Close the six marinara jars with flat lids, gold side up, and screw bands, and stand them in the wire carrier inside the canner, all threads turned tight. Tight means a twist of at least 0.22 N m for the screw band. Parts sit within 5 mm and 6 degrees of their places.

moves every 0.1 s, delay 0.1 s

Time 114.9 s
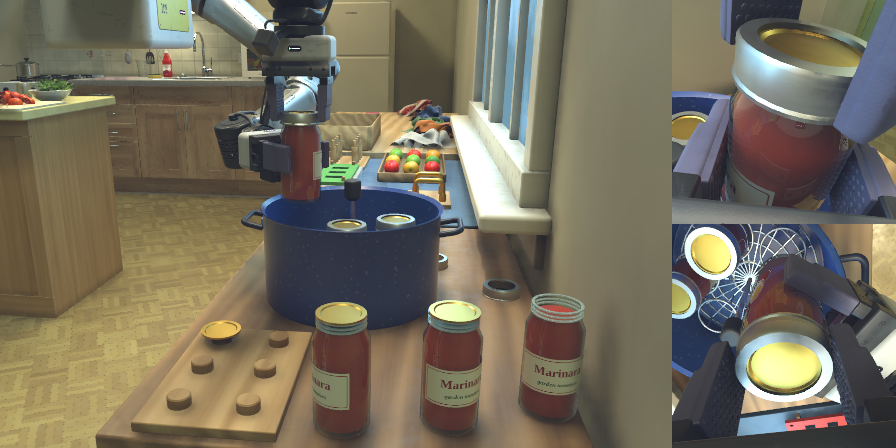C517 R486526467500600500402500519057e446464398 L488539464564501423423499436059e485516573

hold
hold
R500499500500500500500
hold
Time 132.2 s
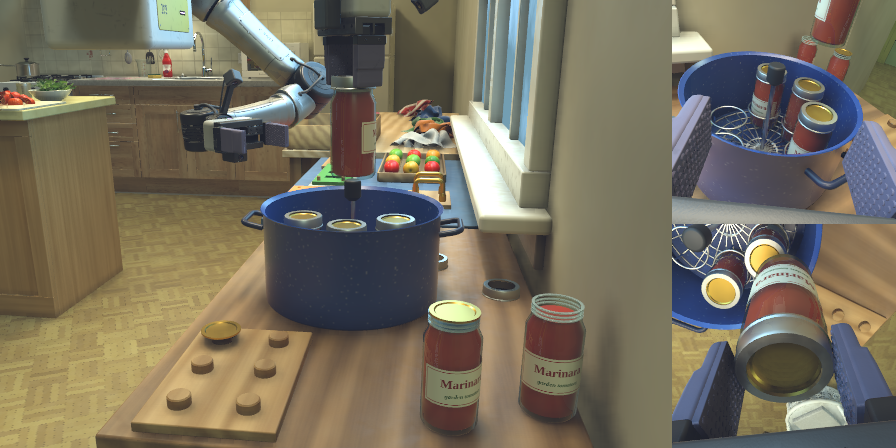C517 R504513454500600500566500425058e446457398 L469539507574500433433500426086e483525602

R503499545500448500500 L510501492500495500500
R503498545500448500500 L519500485500489500500e495505483
R504498547500447500500 L528499482500481500500e489506474
R505502548500449500500 L534501483500474500500e484511468
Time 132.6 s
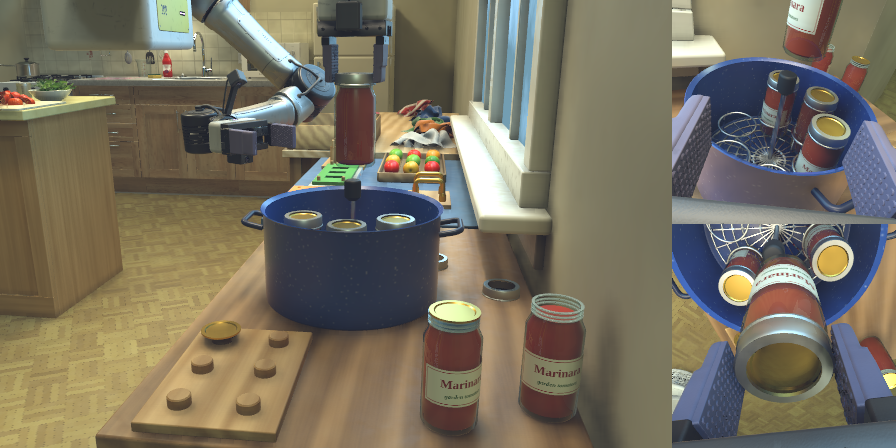C517 R506513475500600500600500495058e463454407 L476539502584500446446500416086e481527595

R504510548500458500500 L537501486500471500500e477518468
R503517545501468500500 L539499489500471500500e468523472
R502524531501481500500 L546500491500475500500e473517475
R501526515500492500500 L551501492500480500488
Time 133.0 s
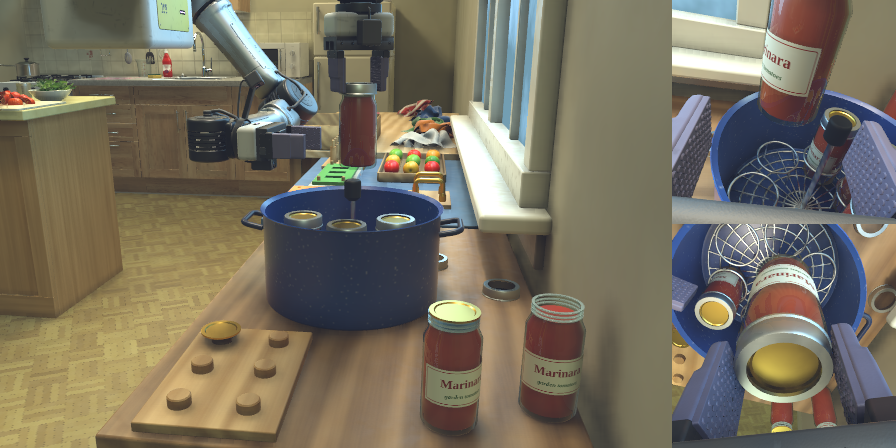C517 R507521493500600501590500543058e478456419 L494539496599500484484500401086e470535582

R501516504 L550500494500488500500
R501504500 L542499495500496500460
L524500498500500500460
L508501500500501500460
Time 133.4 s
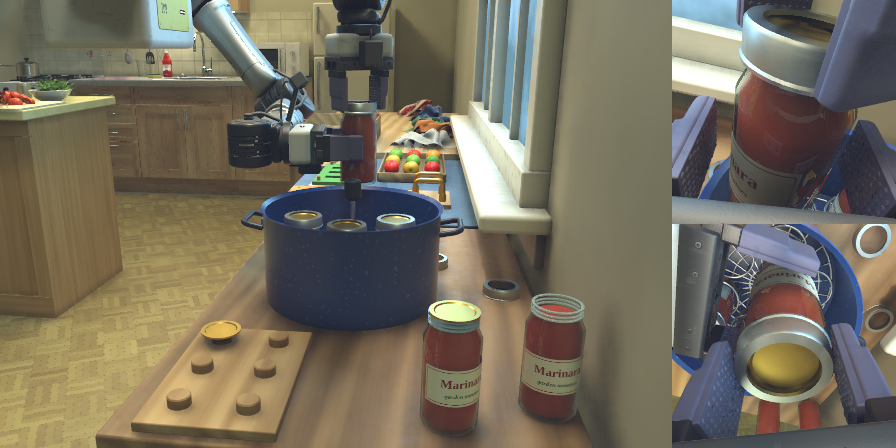C517 R507525494500600500589500545058e479458420 L511539494600500495495500400071e471532577

L500500500500501500460
L500499500500500500460
L501499500500500500490
R501499499500503500500 L500500500500500500490
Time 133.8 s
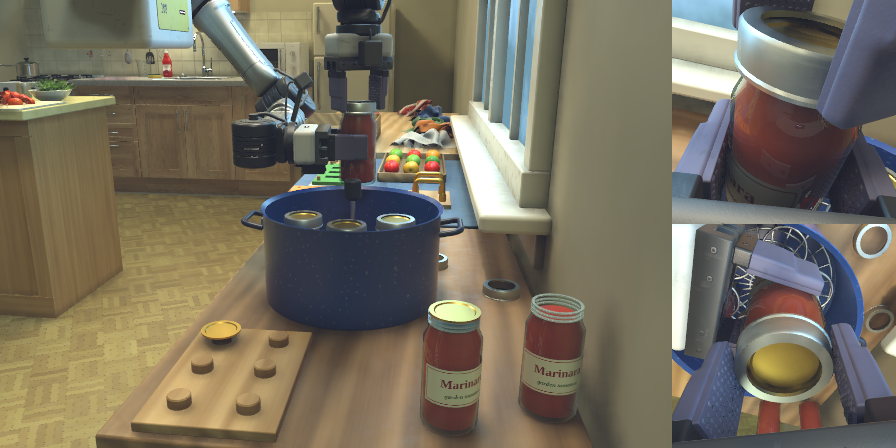C517 R507525494500600500590500545058e479458420 L511539494600500495495500400058e472532578

R500499500500516500500 L500500500500500500490
R500499500500531500500
R501499500500544500500
R501499499500552500500
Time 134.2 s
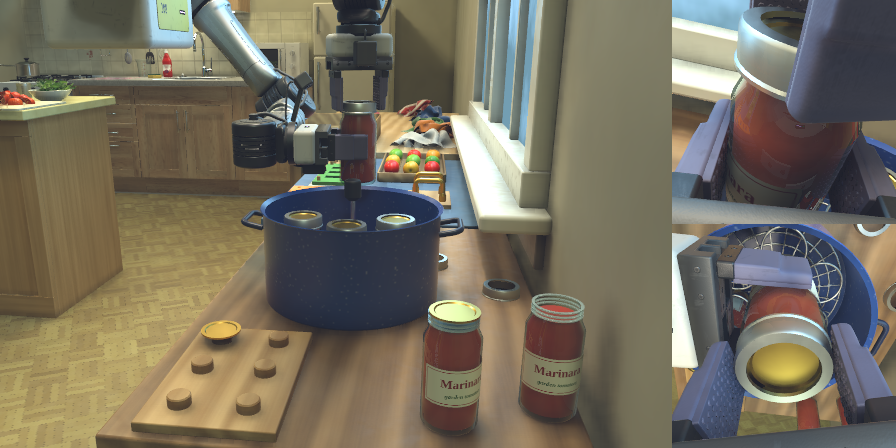C517 R507525494500600500600500504058e479459420 L511539494600500495495500400058e471532578

R501499499500556500500
R501500499500556500500e500503501
R500500500500557500500
R500499500500557500500
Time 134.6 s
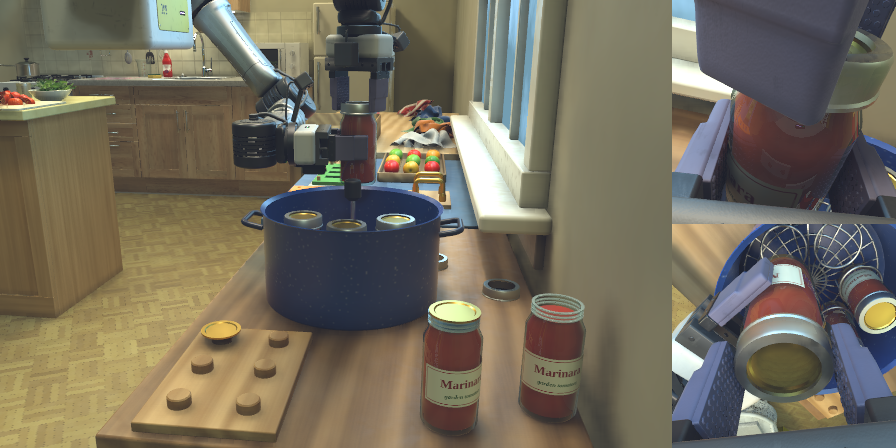C517 R507526494500600500569500428058e479461420 L511539494600500495495500400058e472532578

R501499499500556500500e500502500
R501499499500556500500
R501499499500557500500e500502500
R500500499500557500500
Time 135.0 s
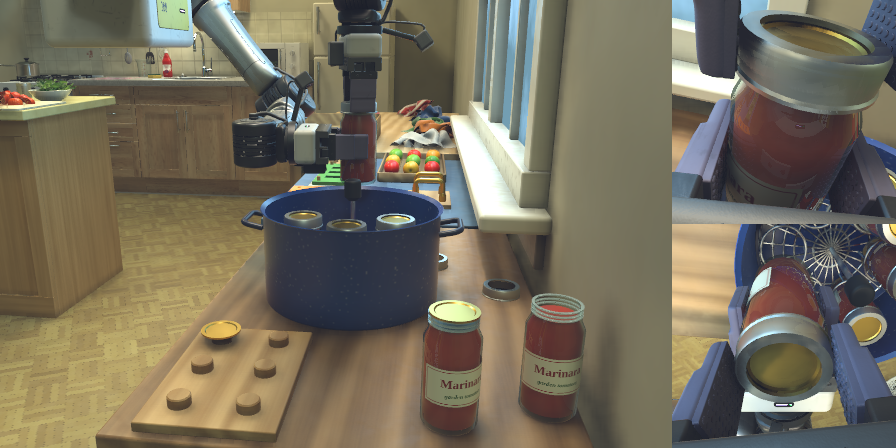C517 R507526494500600500491500400058e479463419 L511539494600500495495500400058e471532578

R500499499500557499500e500501501
R501499499499557499500
R501499499500556500500
R500499500500555500500e499501498
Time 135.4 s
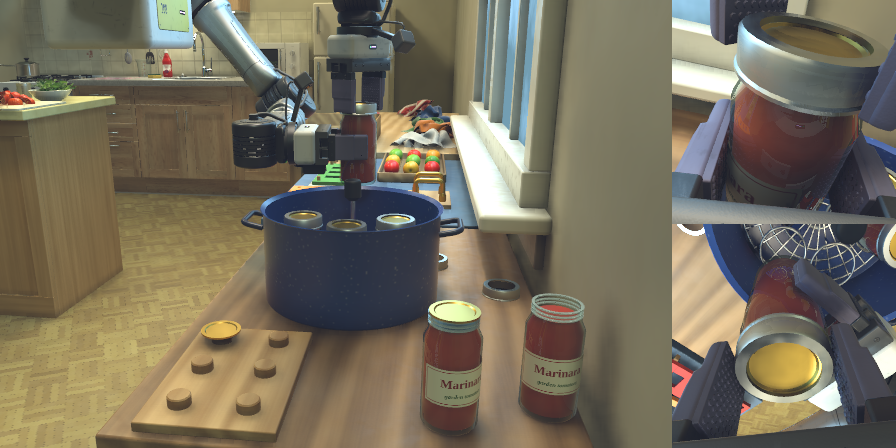C517 R507526494500600500414500450058e478464419 L511539494600500495495501400058e472532578

R500499500500549500500
R500499500500539500500
R501499500500524499500
hold
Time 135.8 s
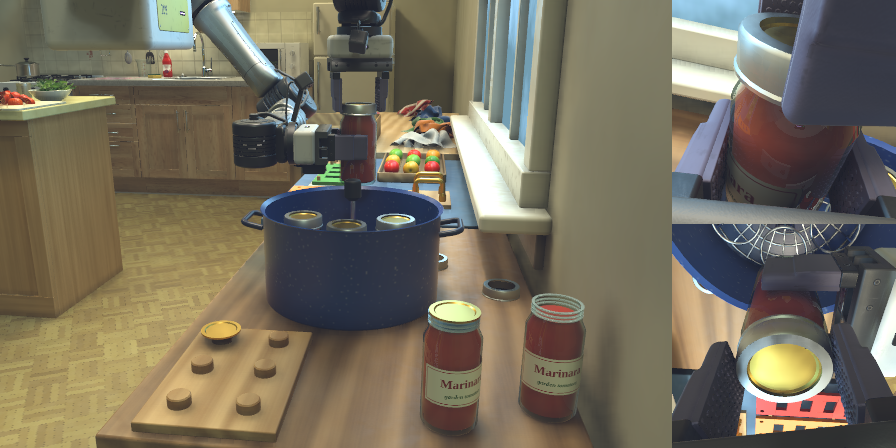C517 R507526494500600500400500492057e478465419 L511539494600500493493500400058e472532579

hold
R500499500500503500500
hold
L500500501500497500516
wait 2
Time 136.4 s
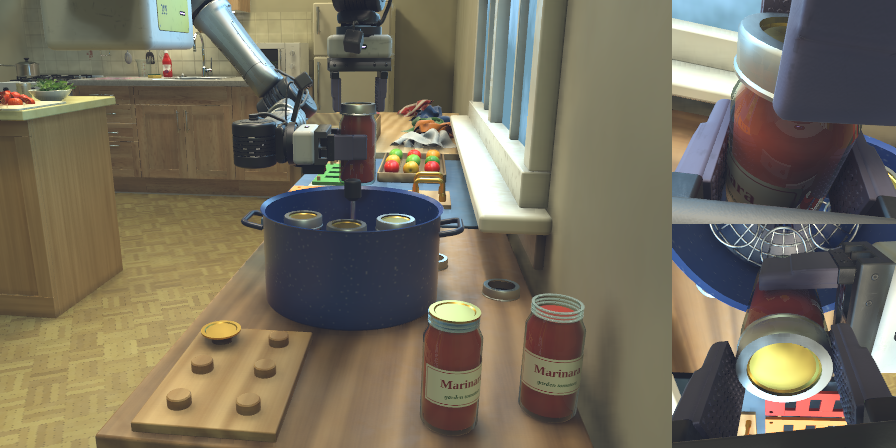C517 R507526494500600500400500493057e478465419 L511539494600500493493500400059e472532579

hold
hold
hold
R501499500 L498500500500500500512
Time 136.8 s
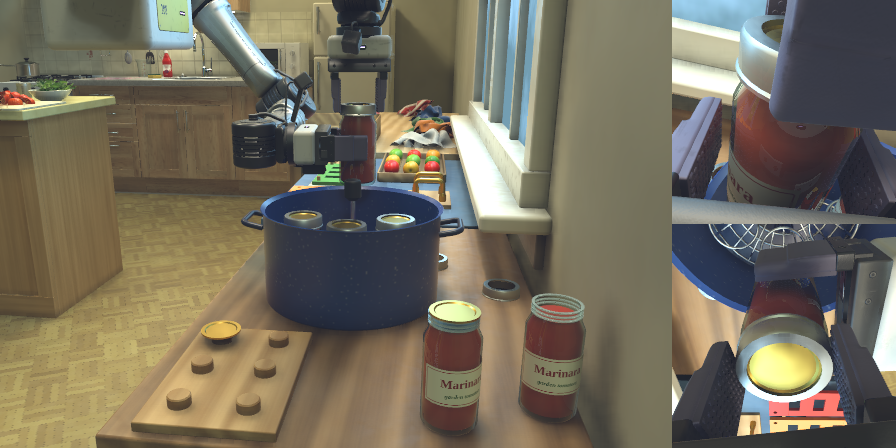C517 R507526494500600500400500495057e478465419 L511539494600500495495500400074e472532578

L486500501
L471500503500501500500
L458500507500506500500e493507512
R499501500500499500500 L452500511500512500500e497507522
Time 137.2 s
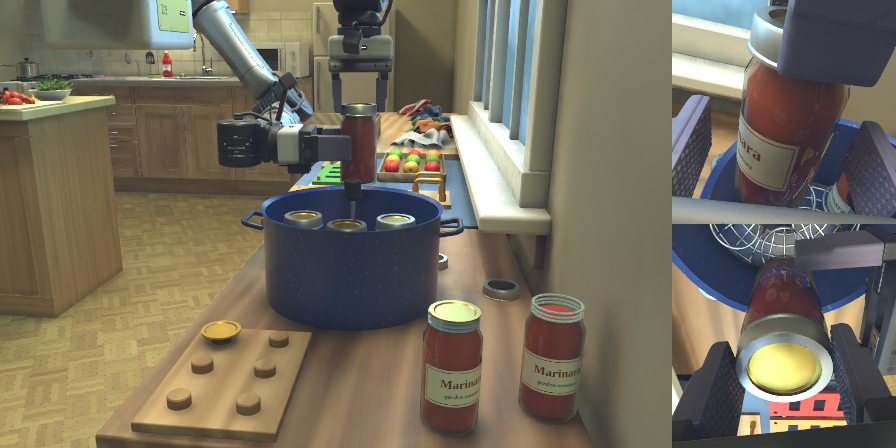C517 R507526494500600500400500495057e478465419 L499539496600500491491500400086e469535580

R500513501500496500500 L458500513500519500500
R501527501500491500500 L465500513500524499500
R501539501500486500500 L469500515500527499500
R501546500500484500500e504519507 L470500517500527500500
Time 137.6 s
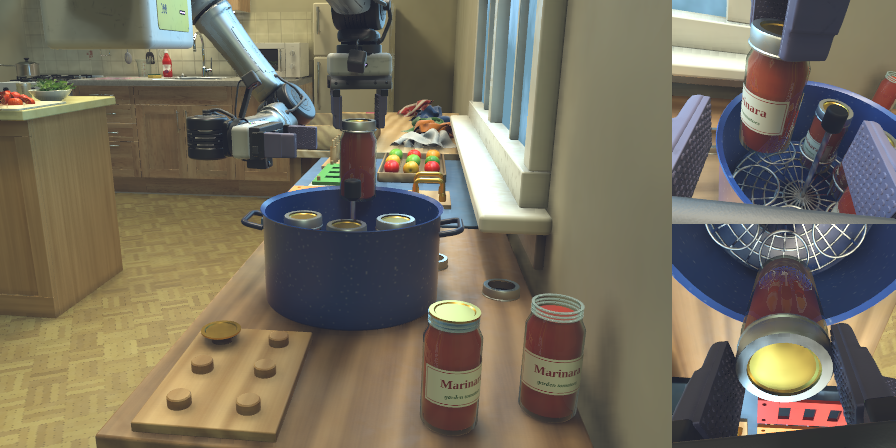C517 R507537494500600500402500482057e479471420 L483539502591500458458500409086e472535596

R500541500500487500500 L472500520500527500500
R500531499500492500500 L475500522500526500500e520479543
R500522499 L479500523500520500500e515481536
R500516500500499500500 L484500520500512500500
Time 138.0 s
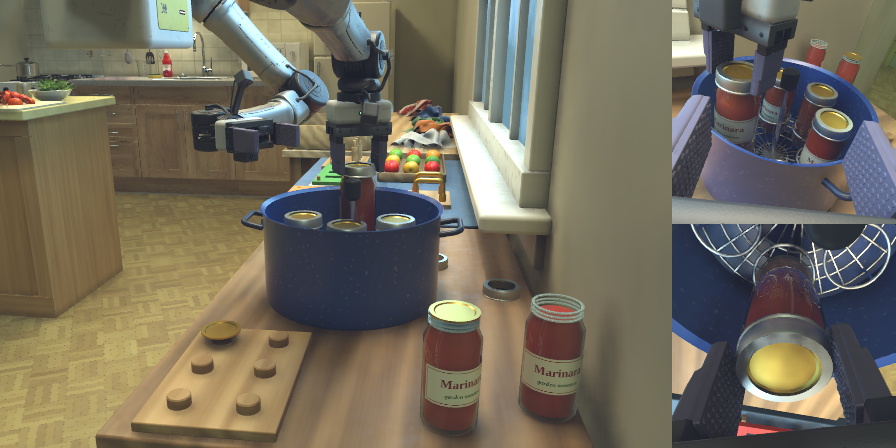C517 R507553494500600500405500469057e480478423 L471539511571500429429500429086e479528614

R500512499 L491500512500506500500
R500509499
R501504499
hold
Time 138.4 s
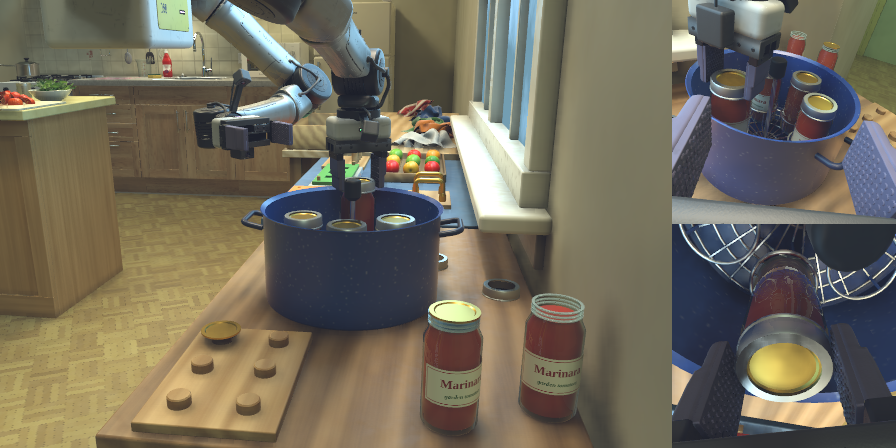C517 R507557494500600500405500469057e480480423 L469539514567500426426500433086e480526618

hold
hold
R500505500
R500512500
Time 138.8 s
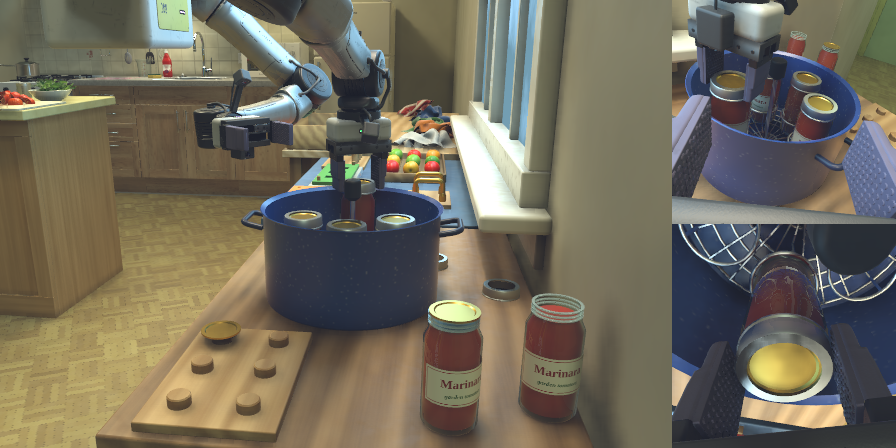C517 R507558494500600500405500469057e480481424 L469539514567500426426500433086e480526618

R499514500
R500510500
R500506499
R501504500500500500510
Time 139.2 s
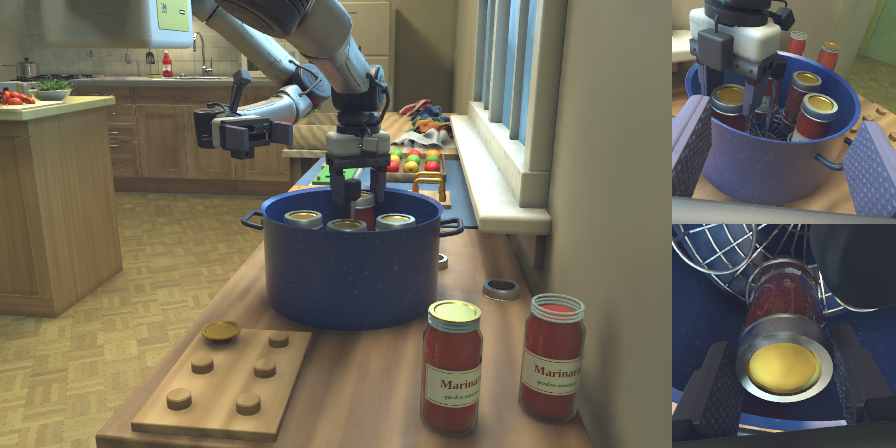C517 R507564494500600500405500469057e480484424 L469539514567500426426500433086e480526618

hold
hold
hold
hold
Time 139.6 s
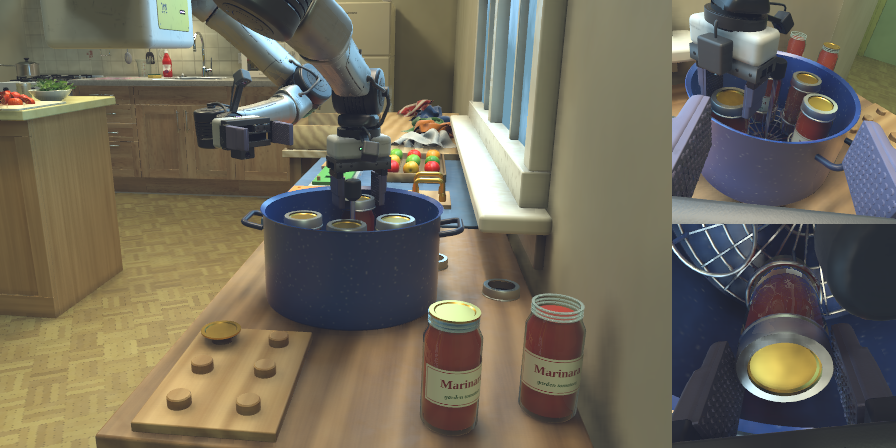C517 R507564494500600500405500469067e480484425 L469539514567500426426500433086e480526618

hold
R499498500500500500503
R500487500500501500500
R505475501500503500500e503485499
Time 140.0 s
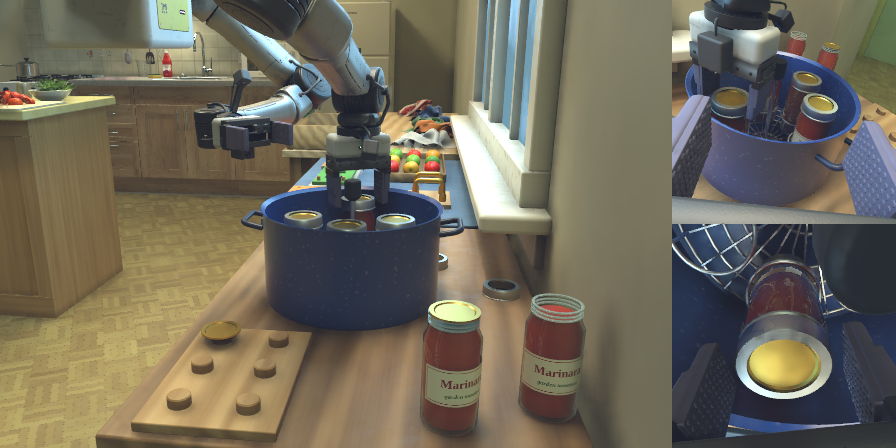C517 R507562494500600500405500469070e480483424 L469539514567500426426500433086e480526618

R520473506500509500500
R535478513500516500500 L500499500
R547487519500521500500
R552496521500522500500e524502535
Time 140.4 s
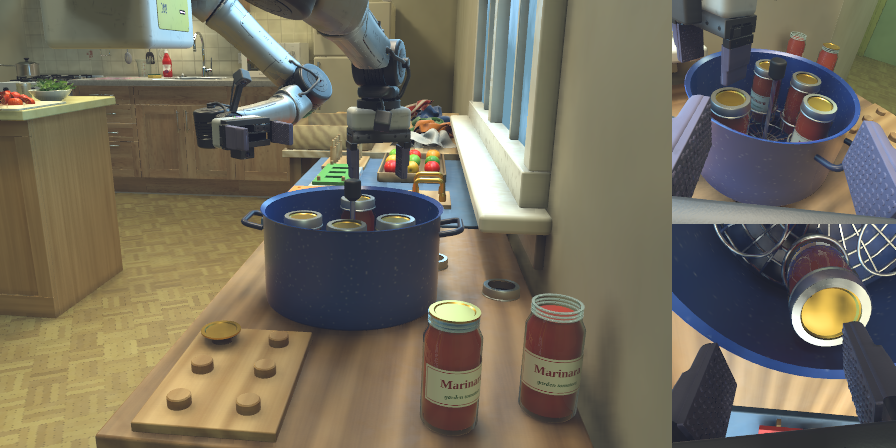C517 R521552499500600500400500491070e486479430 L469539514567500426426500433086e480526618

R550504520500521500500e522505536
R544512517500519500500e518510535
R529530511500514500500
R516547506500508499500
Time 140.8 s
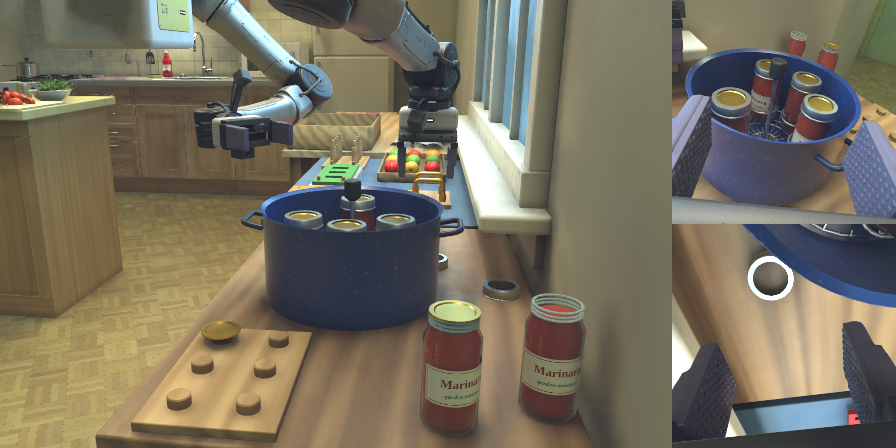C517 R540558506499600500402499518070e494484445 L469539514567500426426500433086e480526618

R506558502
R501559500e497530519
R499550499
R499536499
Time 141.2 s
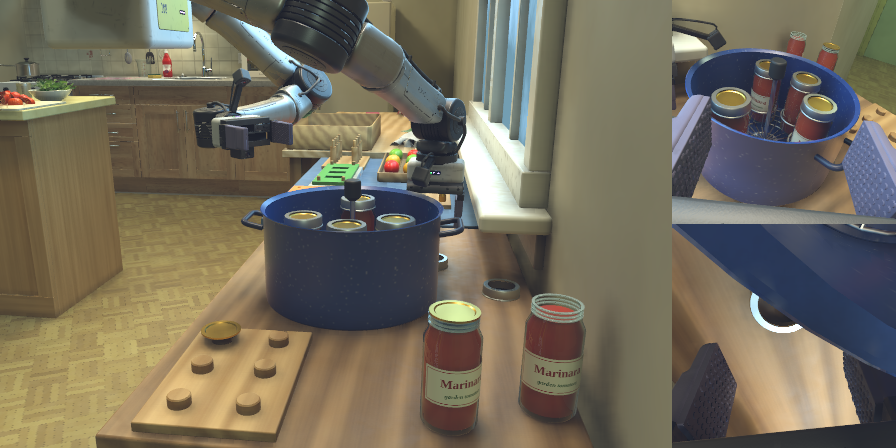C517 R541582507500600500402500521070e493497454 L469539514567500426426500433086e480526618

R499520499
hold
hold
hold
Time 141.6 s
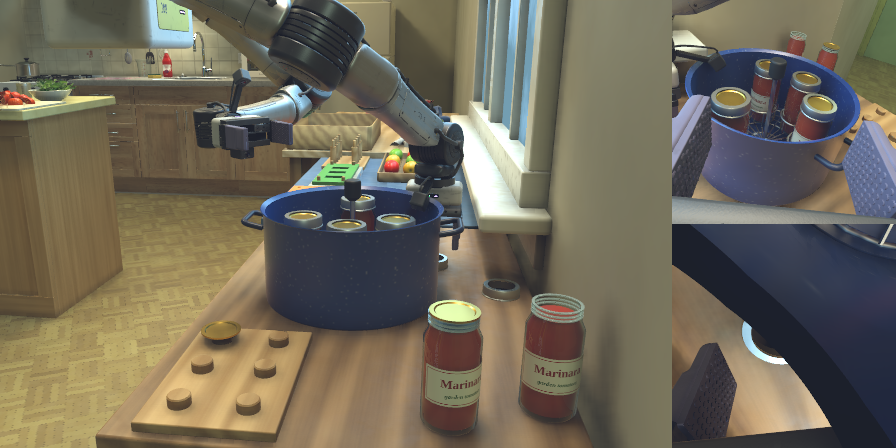C517 R541587507500600500402500520070e492500455 L469539514567500426426500433086e480526618

R500509500
R500517499
R500518500
R500514500
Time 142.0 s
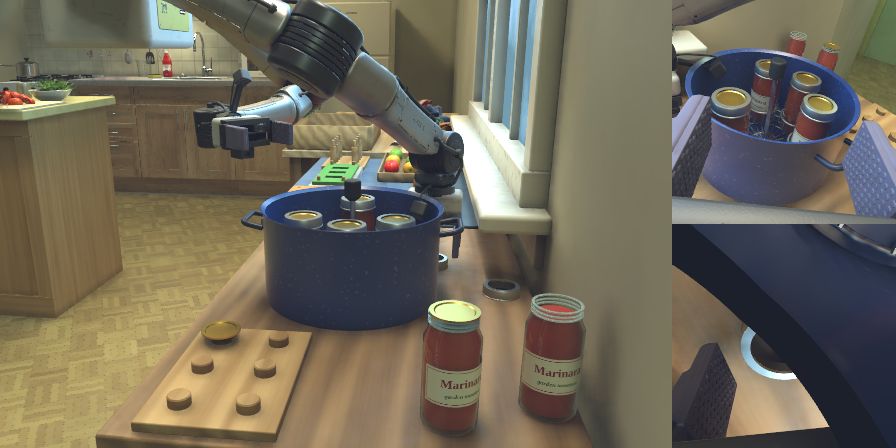C517 R541592506500600500402500520070e491503458 L469539514567500426426500433086e480526618

R500510500
R500506500499500500460
R500503500499500500460
R500501500500500500460
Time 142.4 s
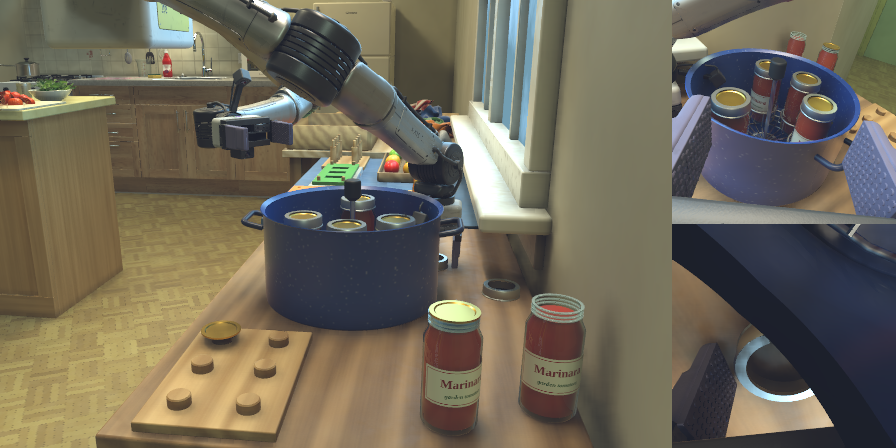C517 R541595506500600499402500521067e491505459 L469539514567500426426500433086e480526618

R500500499500500500460
R500500499500500500460
R500500500500500500490
R500497501500500500490
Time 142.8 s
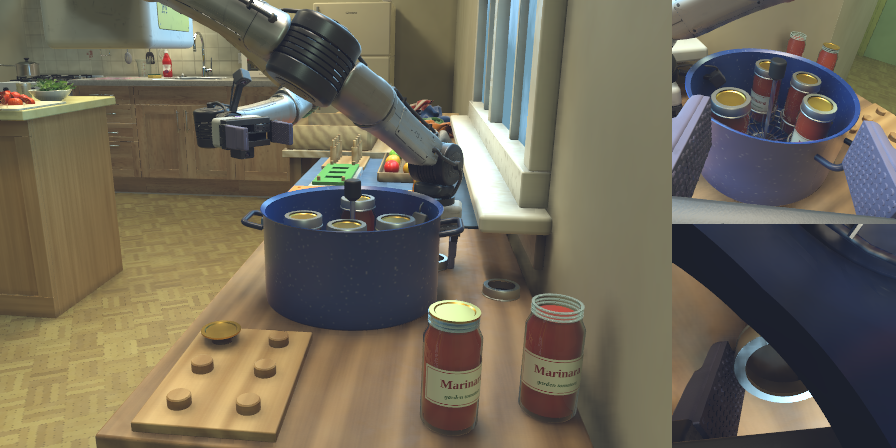C517 R541595506500600499402500521057e491505459 L469539514567500426426500433086e480526618

R500484501500500500490
R501468500e506479486
R501453499e507470480
R501443499e505468478
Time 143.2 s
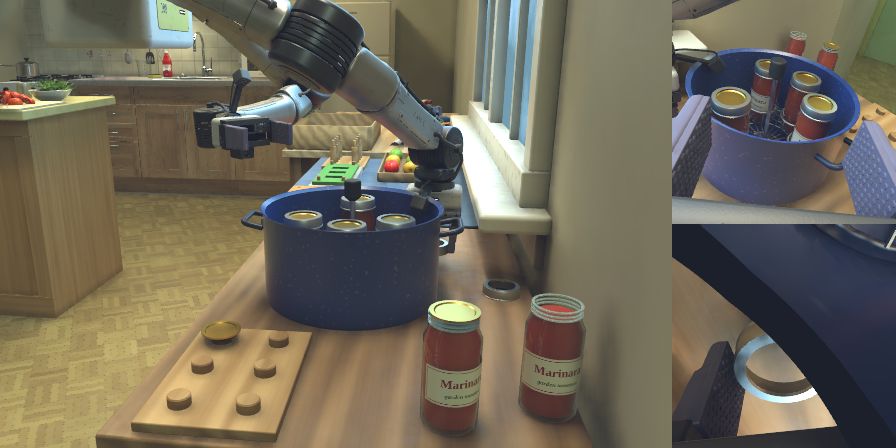C517 R541583506501600500402501520057e493497454 L469539514567500426426500433086e480526618

R500440498500499501500e504466479
R499441494500497501500e502466479
R498452482500488501500e496470474
R497466468500477501500
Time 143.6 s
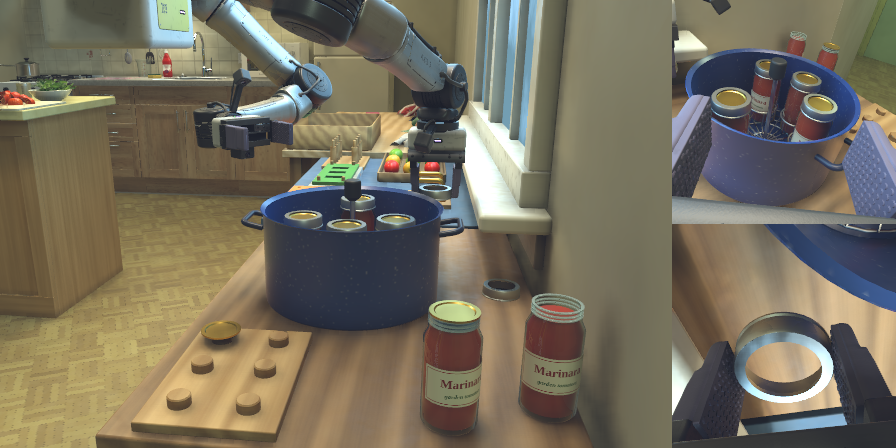C517 R541558503500600500401500512057e493483443 L469539515567500426426500433086e480526618

R495483456500463500500
R494494450500452500500
R494500448500447500500e479491467
R495501449500446500500e479490470
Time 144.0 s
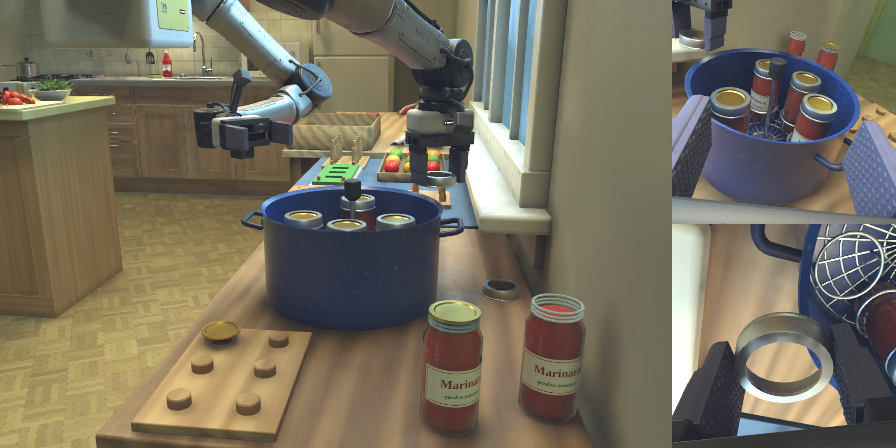C517 R538554482501600500414500448057e485478428 L469539514567500426426500433086e480526618

R495500451499447500500e479492473
R494500451499448500500e479493475
R495500452500448500500e479494477
R495500452500449501500e479495479
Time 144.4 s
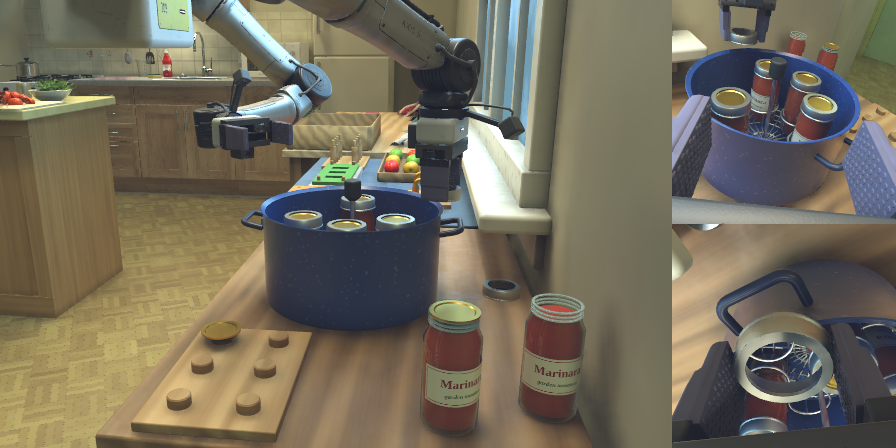C517 R536554461501600500477500403057e475475417 L469539514567500426426500433086e480526618

R495500452499449500500e478495480
R495500452499449500500e480497483
R495500452500449500500e482496485
R495500453500449500500
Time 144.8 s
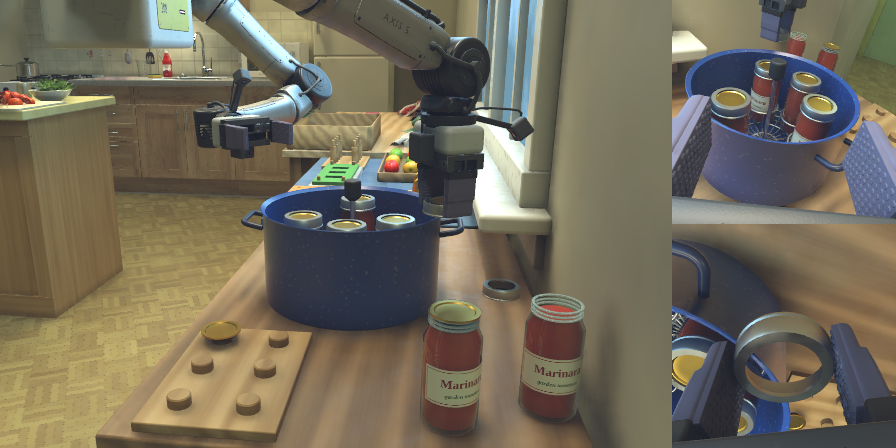C517 R534554440500600500551500414057e466473409 L469539514567500426426500433086e480526618

R495500454500450500500
R495500455500451500500
R495500455500450500500
R495501454499450500500e488499493
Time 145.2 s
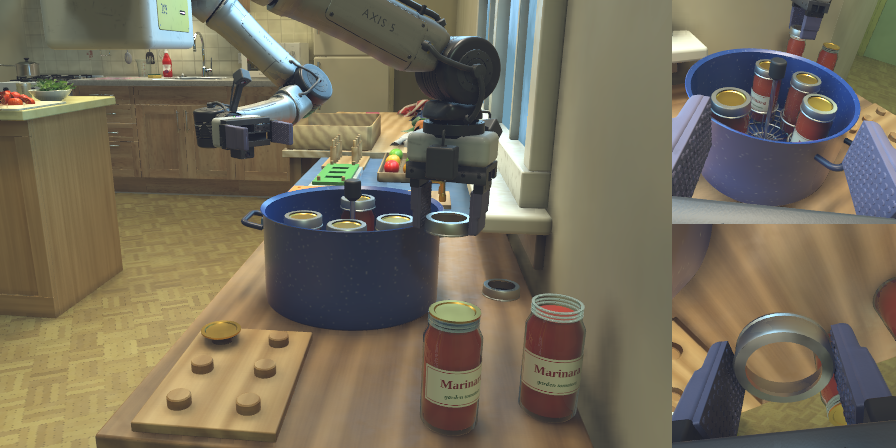C517 R531554420500600501596500471057e459473404 L469539514567500426426500433086e480526618

R495502452499452500500e491498495
R495502448500456499500e491501495
R494503445500463500500e493504497
R494506453500478500500e499505500
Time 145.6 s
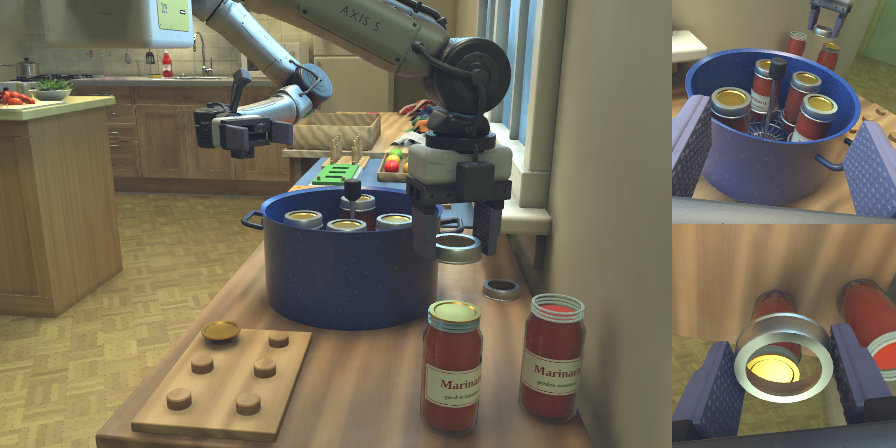C517 R529555397500600501594500535057e455474402 L469539514567500426426500433086e480526618

R497507468500490500500e501506502
R499505485e501506501
Re500502500
hold
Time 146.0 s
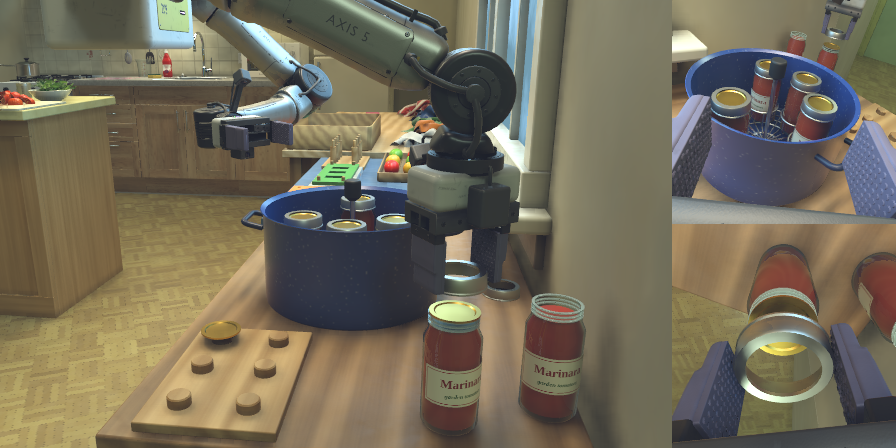C517 R527557388500600501590500543057e456475403 L469539514567500426426500433086e480526618

hold
R501508500499500499500
R501515500
R500516501
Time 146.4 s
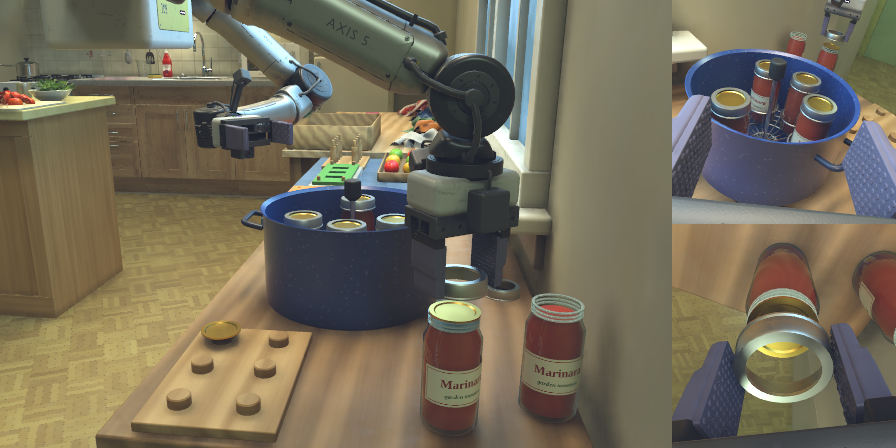C517 R528560388500600500590500543057e456477404 L469539514567500426426500433086e480526618

R500513500
R500510500
R500509500
R500506500
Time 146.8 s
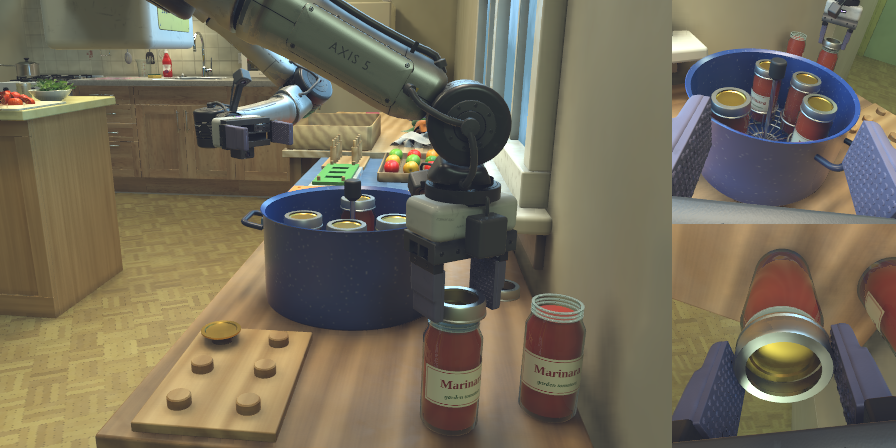C517 R528564388500600500590500543057e458479405 L469539514567500426426500433086e480526618

R500506500500502500500
R499506500499514499500
R499506501499529499500
R499506502500542499500e502499501
